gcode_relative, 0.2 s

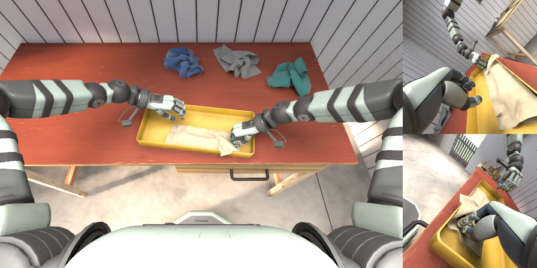R 413 -125 876, -19 14 -97, 13 99 11, 0, tips 11 30 103, 18 39 104, 4 38 105, -10 37 102. L 484 84 951, 0 -43 -90, 1 90 -43, 23, tips 13 -21 104, 17 -56 105, 4 -57 105, -10 -57 102. Base. Head 0 62. Camera 120 0 1515, 47 0 -88, 0 -100 0

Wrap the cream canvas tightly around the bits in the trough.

T1 G91 G1 X-0.6 Y0.3 Z4.3 A0.1 B-1.4 C0.1 S0.0
T2 G91 G1 X0.0 Y0.0 Z0.0 A0.0 B0.0 C0.0 S22.5
